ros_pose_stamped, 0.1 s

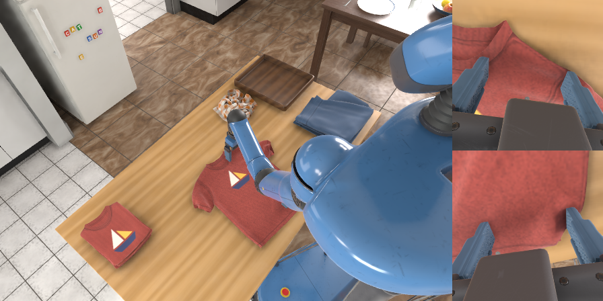R 299 48 21, 0 0 -100, 30 -96 0, 91. L 608 145 20, 0 0 -100, 30 -95 0, 92. Base. Camera -169 560 1213, 54 -25 -80, -45 -89 -2
right_pose: {position: {x: 0.2989, y: 0.0477, z: 0.0212}, orientation: {x: 0.989, y: 0.150, z: 0.000, w: 0.001}}
right_gripper: {position: 0.0913}
left_pose: {position: {x: 0.6085, y: 0.1446, z: 0.0205}, orientation: {x: 0.988, y: 0.151, z: 0.000, w: 0.000}}
left_gripper: {position: 0.0919}
base: {forward: 0.0000, left: 0.0000, turn_left: 0.000}

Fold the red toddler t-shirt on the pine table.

right_pose: {position: {x: 0.2991, y: 0.0477, z: 0.0180}, orientation: {x: 0.989, y: 0.150, z: 0.000, w: 0.001}}
left_pose: {position: {x: 0.6085, y: 0.1446, z: 0.0184}, orientation: {x: 0.988, y: 0.151, z: 0.000, w: 0.000}}
base: {forward: 0.0001, left: -0.0001, turn_left: 0.000}
